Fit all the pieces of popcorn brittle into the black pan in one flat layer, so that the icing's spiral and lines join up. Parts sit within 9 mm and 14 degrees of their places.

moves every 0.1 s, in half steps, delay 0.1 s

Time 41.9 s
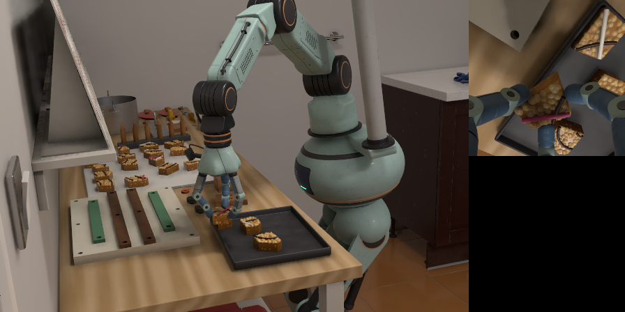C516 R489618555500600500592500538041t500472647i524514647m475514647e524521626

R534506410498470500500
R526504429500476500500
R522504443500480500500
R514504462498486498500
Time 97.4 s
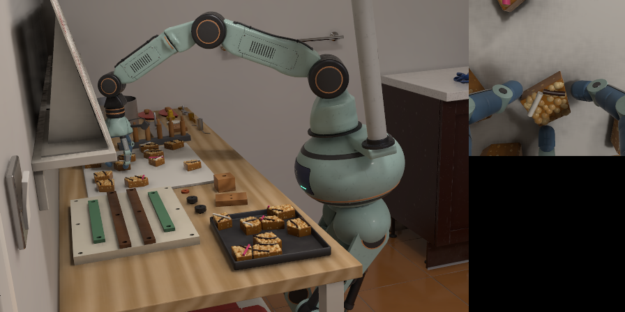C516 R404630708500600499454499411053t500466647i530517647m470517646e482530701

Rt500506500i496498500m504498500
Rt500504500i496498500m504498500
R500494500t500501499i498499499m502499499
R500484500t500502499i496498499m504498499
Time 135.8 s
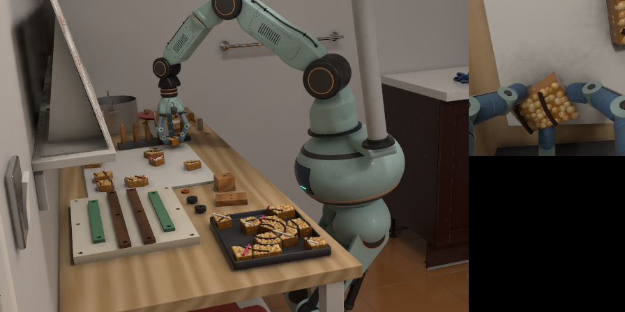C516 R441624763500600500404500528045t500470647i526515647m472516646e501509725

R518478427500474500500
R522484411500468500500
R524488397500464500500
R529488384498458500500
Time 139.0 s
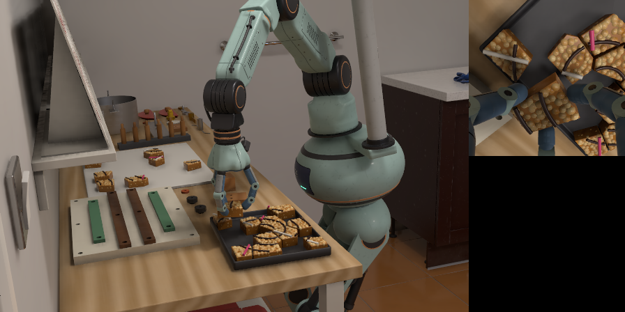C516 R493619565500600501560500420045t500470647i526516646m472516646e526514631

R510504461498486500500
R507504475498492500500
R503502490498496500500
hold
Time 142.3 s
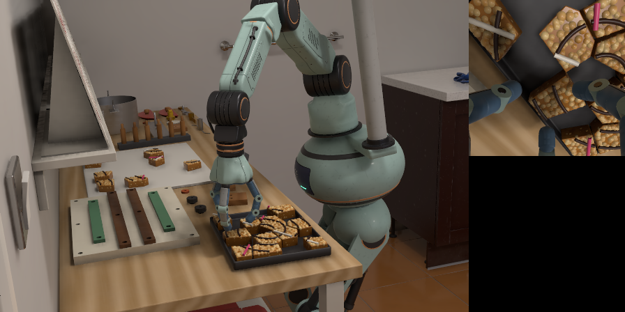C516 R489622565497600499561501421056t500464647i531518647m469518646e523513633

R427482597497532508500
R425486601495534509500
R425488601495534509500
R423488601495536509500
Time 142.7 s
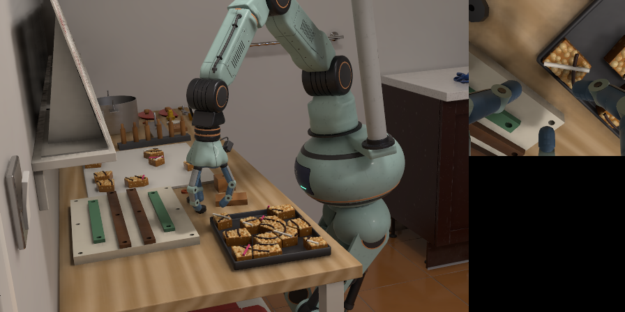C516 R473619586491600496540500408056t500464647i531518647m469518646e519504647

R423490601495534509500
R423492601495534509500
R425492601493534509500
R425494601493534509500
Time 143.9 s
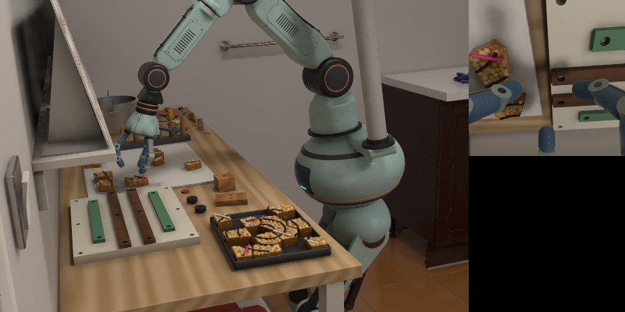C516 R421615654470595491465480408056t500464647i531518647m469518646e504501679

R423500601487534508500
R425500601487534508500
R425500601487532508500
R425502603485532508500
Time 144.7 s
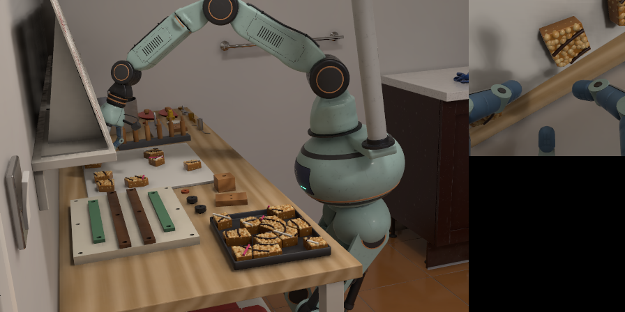C516 R387615699457590488429459443056t500464647i531518647m469518646e488519701

R440506577487524506500
R455508564489518505500
R467508548491514505500
R476504533494510503500
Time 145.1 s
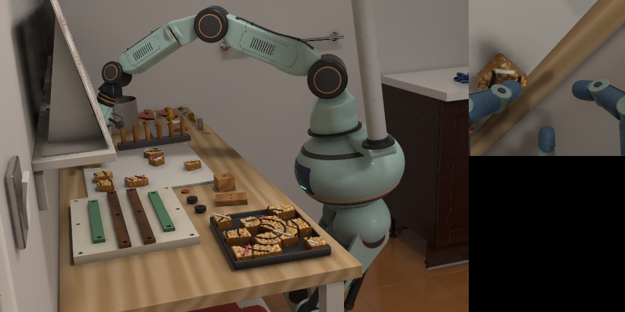C516 R375617715452587487423451460056t500464647i531518647m469518646e483530709

R482504520496506502500
hold
R498502502500502500500
R500500500
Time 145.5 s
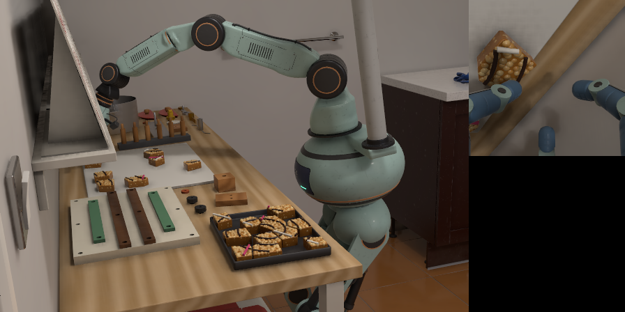C516 R372617719451586486422449464056t500464647i531518647m469518646e482533710

hold
R500502500
R500516498
R500528496500500498500
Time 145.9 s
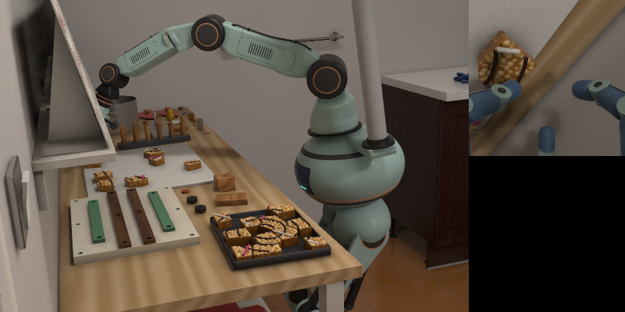C516 R372619719451586487421450464056t500464647i531518647m469518646e481534710

R500526496
R502514500500500498500
R515508504501500494500
R527506509505500487500
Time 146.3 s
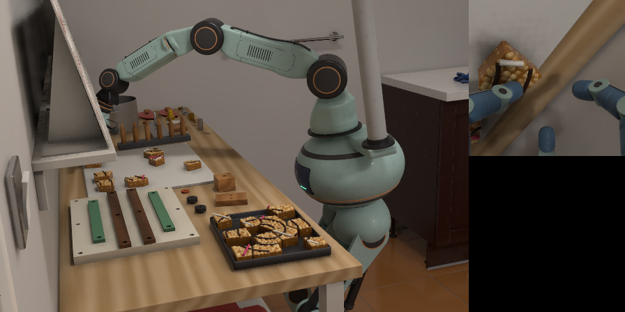C516 R373622719453587487420452464054t500466646i531518647m469518646e481535710

R537506510506500481500t500497501
R544506511506500479500t500496501
R546506513505500477500
R546506513505500477500t500495501
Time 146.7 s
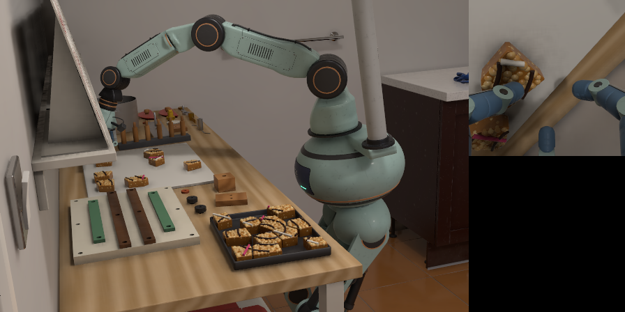C516 R383623722467594491414466462055t500466646i531518647m469518646e482533710

R540506512506500479500
R531502508504500483500
R517492504t500496501
R508482503502496496500
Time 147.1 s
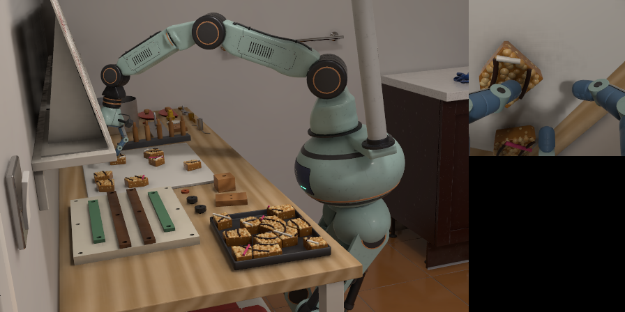C516 R390624723478597494411477462057t500462647i531518647m469518646e482531710

R517482508507478487500t500501500
R530490513511458477500
R534498514513448474500t500503499
R534498514513450474500
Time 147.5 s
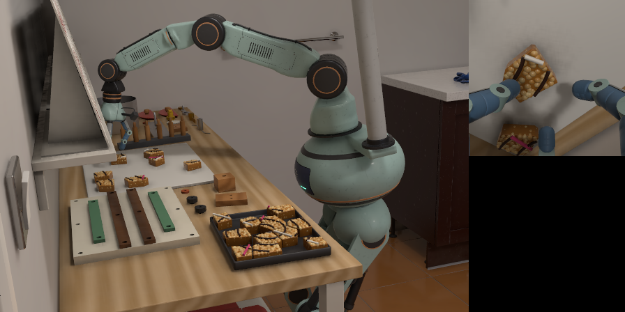C516 R395621726492600496422492438057t500463647i531518647m469518646e481534711

R521498508508470483500
R506498501503490494500
hold
R500502502500500500500
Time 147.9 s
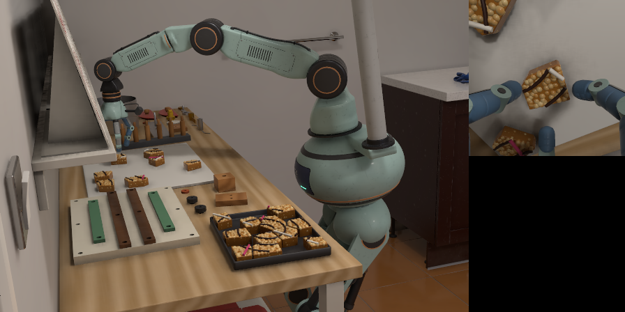C516 R398621727500600500431500427056t500464646i531518647m469518646e480536710

hold
R500504500t500497500i503501499m497502500
R502518500500496500500
R502534500500492500500i502501500
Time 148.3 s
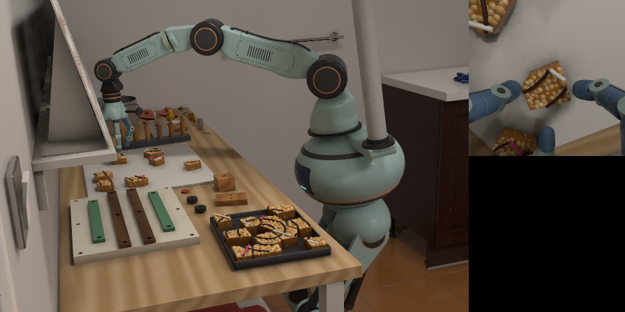C516 R399622727500600500432500426060t500462646i533519646m467519646e480537710

R500536500500494500500
R500530500
R500520500
R500512500
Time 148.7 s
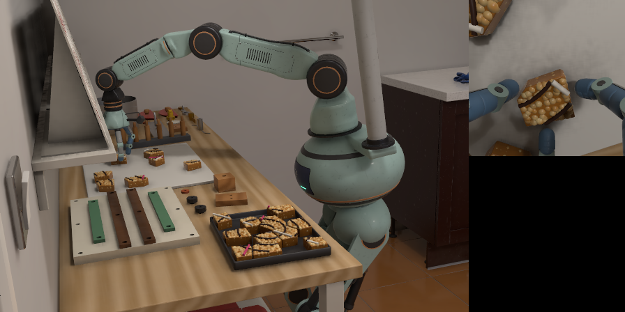C516 R399629727500600500434500425062t500461646i534519647m466520646e479540711

hold
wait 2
Rt500504500i495497500m504498500
hold
Rt500504500m504498500
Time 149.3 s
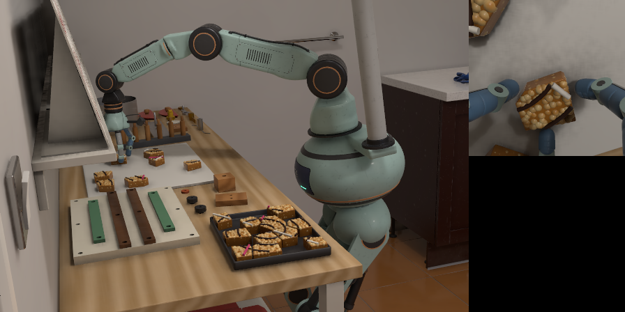C516 R399630727500600500434500425058t500463646i532518647m467519646e479540711

Rt500504500i496498500m504498500
R500494502t500501500i498499500m501499500
R500486502t500502499i496498498m503498499
R500474500
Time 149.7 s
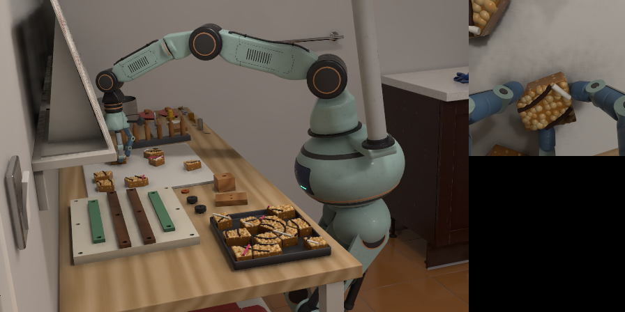C516 R399629727500600500434500425052t500466647i529517647m470518647e479539711

R504466496t500504499i495497499m504497499
R517470476500494500500i496498500
R531478452500486500500
R544484430500482500500m504498499
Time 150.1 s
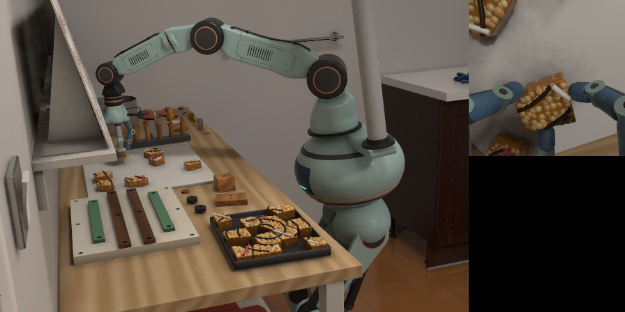C516 R401623724500600500437500423051t500466646i528516647m470517646e483530707

R553490417500478500500i496497499
R561492404500474498500
R569492396500472498500
R572492391500472498500
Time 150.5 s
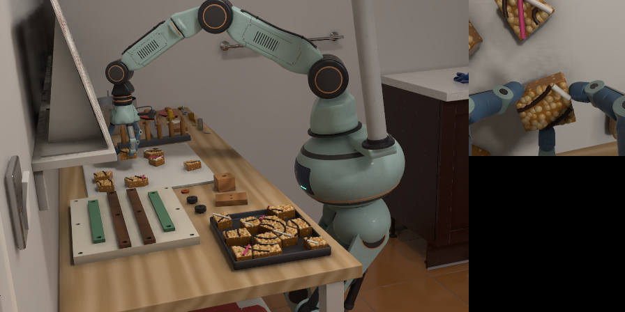C516 R414620705500600500452500413051t500466646i528516647m471517646e491514697

R572492391498472498500
R570494393498472500500
R570496393500472500500
R572496391500470498500
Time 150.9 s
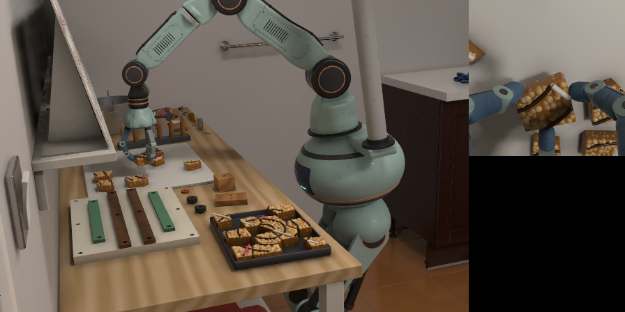C516 R430619681499600500471500404051t500466646i528516647m471517646e500503686

R572496391498470498500
R570496391498472498500
R570496391500472498500
R572498389500470498500
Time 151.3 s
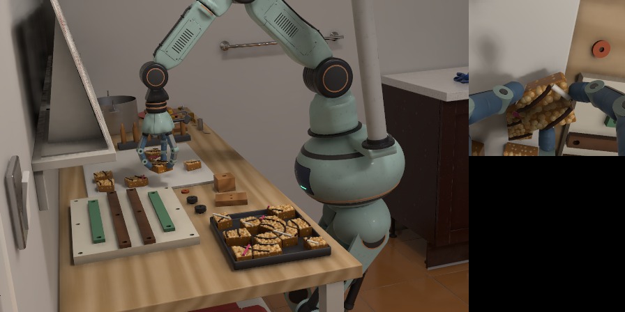C516 R446618657500600500493500400051t500466646i528516647m471517646e508498676

R570498391498472498500
R572498391498472500500
R572498391498472500500
R570498393500472498500
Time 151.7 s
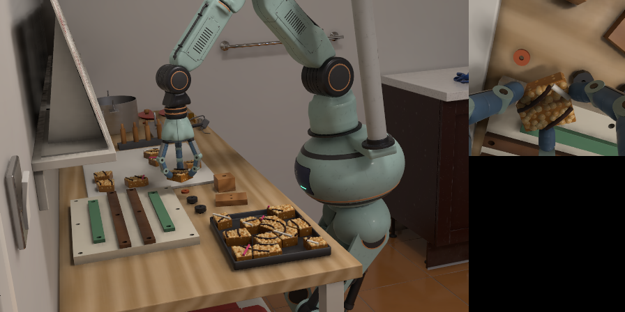C516 R462618633499600500515500401051t500466646i528516647m471517646e516496666

R572500393500470498500
R572500391498472498500
R572498391498472498500
R570500391498470500500
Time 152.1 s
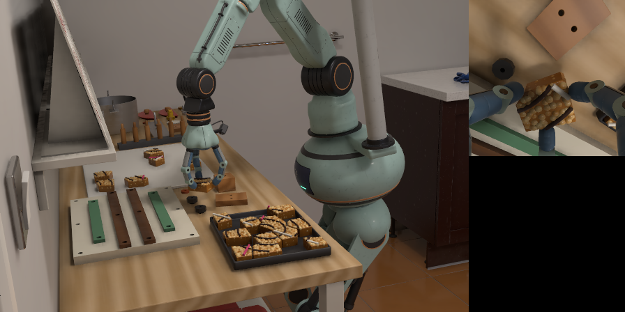C516 R478618609500600500536500407051t500466646i528516647m471517646e521497655

R572502391498470500500
R572500391498472498500i497496498
R570500391500472498500
R570502391500472500500
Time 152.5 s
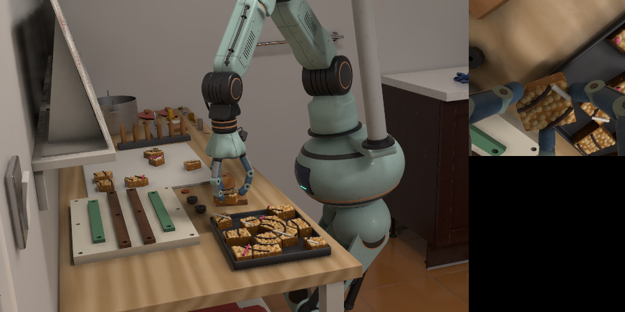C516 R494618585500600500557500418051t500466646i528516647m471517646e527502642

R570502393498472500500
R572502393498472498500
R571504395498472498500
R565504404498474500500
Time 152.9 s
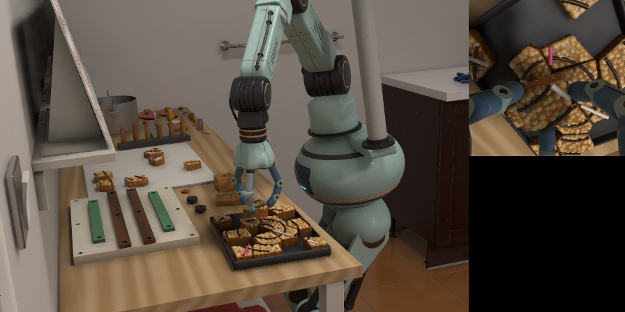C516 R509618562500600500573500432051t500466646i529515646m471517646e534511629

R557504415498478500500
R545504432498482500500i496498499
R533504450498486500500
R522504465498490500500
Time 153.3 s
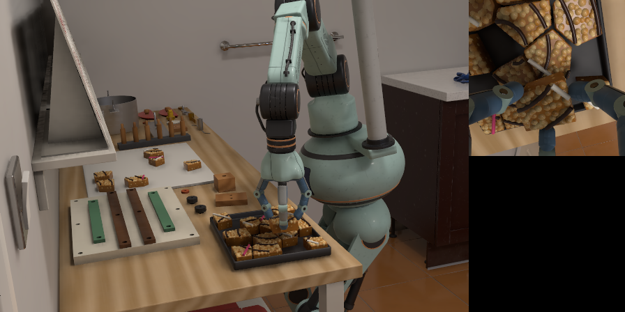C516 R521619544500600500583500444051t500466646i528516646m471517646e540520620

R514502478498494500500
R507502489
R502500498
hold
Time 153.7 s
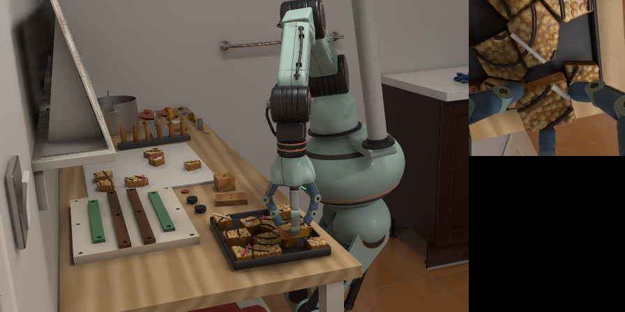C516 R524619540500600499585500448051t500466646i528516646m471517646e541522618

hold
R500512500510502501500
R500524500518504502500
R500528500514502502500
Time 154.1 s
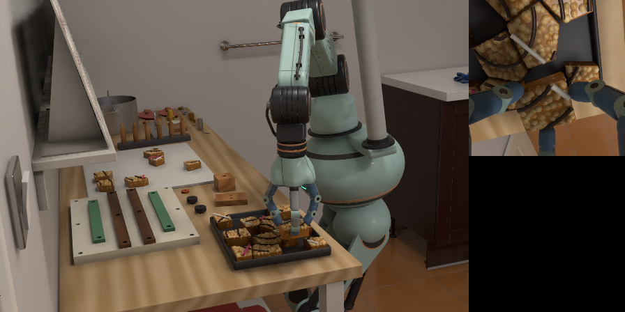C516 R524621541499600504585503447051t500466646i528516646m471517646e541527615

R500522500
R500516502
R500510500
R500508500
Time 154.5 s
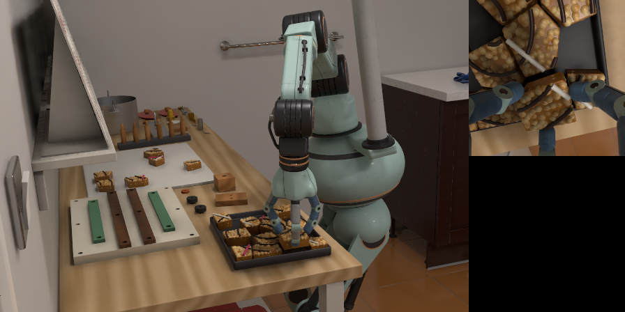C516 R524625541499600509584506447051t500466646i528516646m471517646e541530613

R500508500
hold
hold
hold
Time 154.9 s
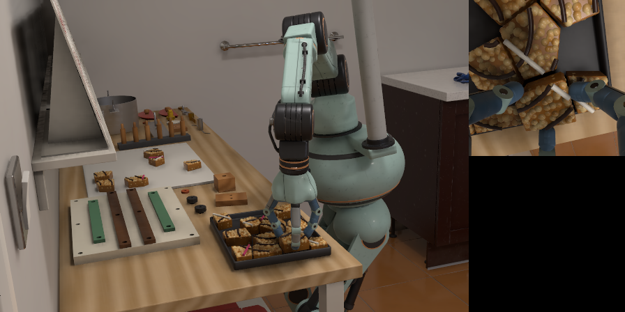C516 R524627541498600508584506447051t500466646i528516646m471517646e541530613

Rt500502500i498499500m501498500
Rt500500501i499500500m501500500
Rt500498500i502501500m498501500
Rt500496500i503502500m497502500
Rt500497499
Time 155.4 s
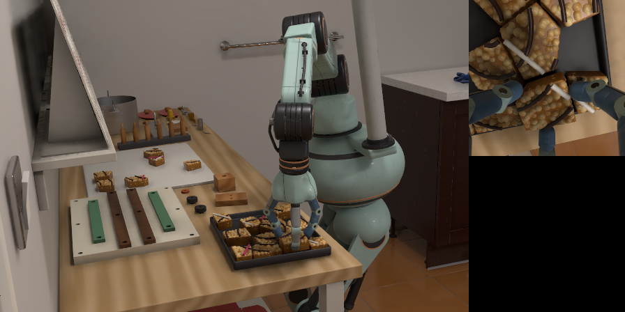C516 R524627541498600508584506447055t500464647i530517646m469518646e541530613

Ri503502500
hold
Ri502501500
R500496500m499500500
R500486500
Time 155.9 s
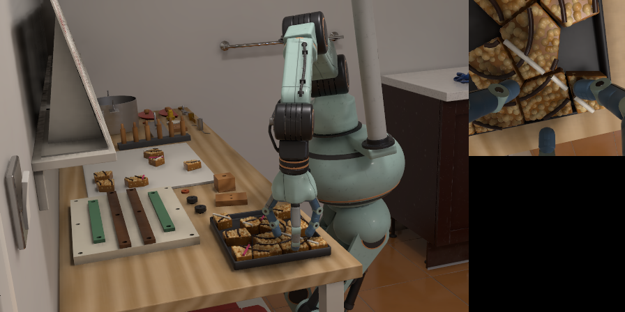C516 R524626541498600508584506447060t500462646i533519647m468519646e541530613

R495478509500502500500
R487476526500504500500
R473478547498506500500
R463480567498508500500
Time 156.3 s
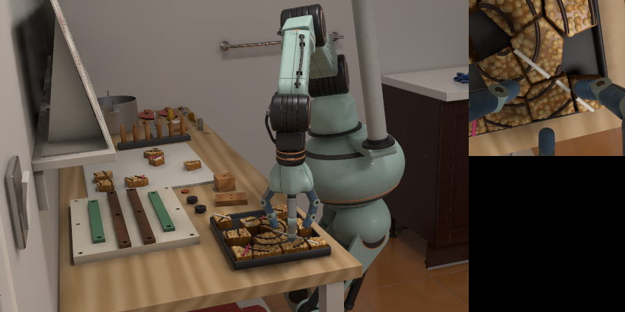C516 R521622546498600508583506444060t500462646i533519647m467519646e539523618

R455484584500512500500
R447486599500514500500
R444488607500514500500
R442490611500514500500
